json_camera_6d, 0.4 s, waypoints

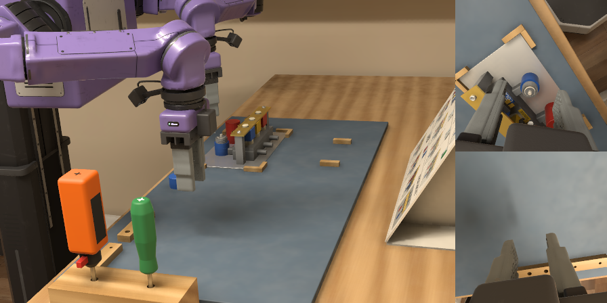R -59 43 1174, 7 94 34, -32 34 -88, 35. L -47 -93 1553, 7 94 34, -43 -28 86, 54. Base. Camera 558, -7 -94 -34
{"right": {"position": [-0.059, 0.043, 1.174], "rotation": [0.944, 0.050, -0.327, -0.324, 0.340, -0.883], "gripper": 0.035}, "left": {"position": [-0.047, -0.093, 1.553], "rotation": [-0.901, 0.208, -0.382, -0.429, -0.280, 0.859], "gripper": 0.054}, "base": [0.000, 0.000, 0.000]}

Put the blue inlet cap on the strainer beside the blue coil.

{"right": {"position": [-0.059, 0.043, 1.174], "rotation": [0.944, 0.050, -0.327, -0.324, 0.341, -0.882], "gripper": 0.035}, "left": {"position": [-0.074, -0.073, 1.500], "rotation": [-0.213, 0.343, -0.915, -0.975, -0.008, 0.224], "gripper": 0.054}, "base": [0.000, 0.000, 0.000]}
